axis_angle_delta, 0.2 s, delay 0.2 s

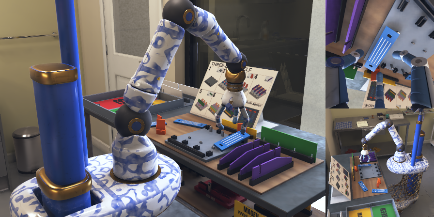R 504 15 108, 8 10 -99, -4 99 10, 73, tips 0 -50 147, 36 21 146, -36 21 146. Base. Camera -420 -849 553, 55 79 -29, 82 -58 -2

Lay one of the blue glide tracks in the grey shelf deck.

position: 0.3 0.3 -1.3; rotation: 0.99 -0.14 0.05 8.8; gripper: 7.7; thumb: 0.0 0.3 0.0; index: 0.3 0.2 0.0; middle: -0.3 0.2 0.0
base: 0.0 0.0 0.0
